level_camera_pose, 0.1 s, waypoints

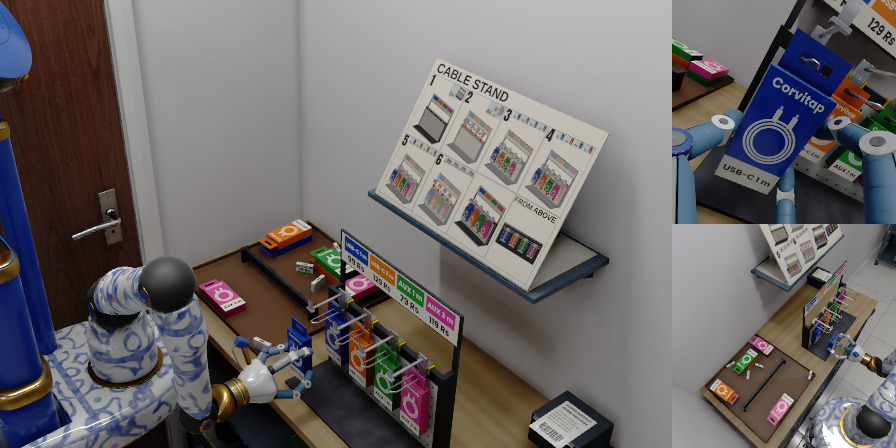R -65 1172 1305, 78 0 62, 62 -3 -78, 63, tips 0 -49 147, 29 19 145, -29 19 146. Base. Camera 1290, 0 54 84, 100 0 0
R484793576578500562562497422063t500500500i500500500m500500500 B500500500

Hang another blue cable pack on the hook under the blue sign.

R485793577580497559559498420048t500516497i499489498m500490499
